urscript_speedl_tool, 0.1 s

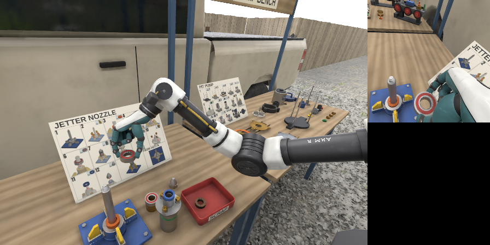R -156 347 436, -1 93 -37, -100 0 1, 27, tips 15 17 124, 15 73 125, 7 45 63, -10 43 56, -22 42 51. Base. Camera 1377, 2 47 88, 100 -5 0

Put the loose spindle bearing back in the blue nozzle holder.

speedl(in_tool([0.203, 0.062, 0.030, -0.13, -0.01, 0.28]), a=5)
rq_move(224)
set_thumb([0.000, 0.000, 0.000])
set_index([0.000, 0.000, 0.000])
set_middle([0.000, 0.000, 0.000])
set_ring([0.000, 0.000, 0.000])
set_little([0.000, 0.000, 0.000])
set_base([0.000, 0.000, 0.00])
